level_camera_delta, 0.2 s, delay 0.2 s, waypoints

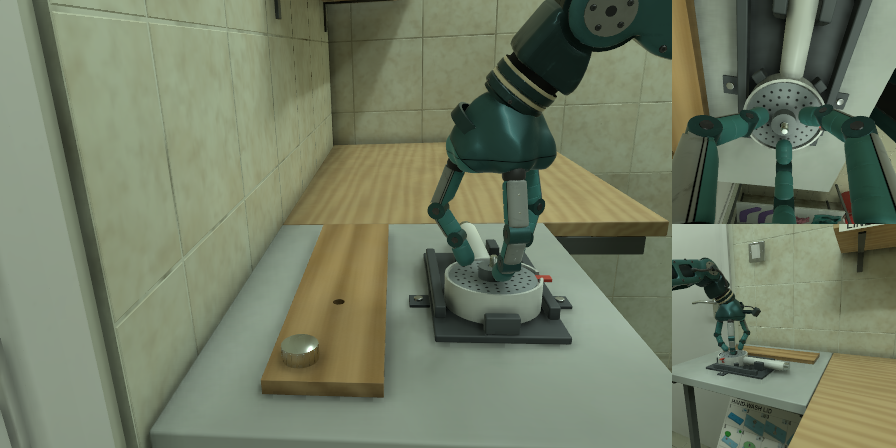R 150 201 484, -1 100 0, 89 0 -46, 36, tips 0 -27 152, 23 13 152, -23 13 152. Base. Camera 1064, -1 31 95, 100 4 0

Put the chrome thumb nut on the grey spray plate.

R444469472503499533507t500496500i502502500m497502500 B500500500
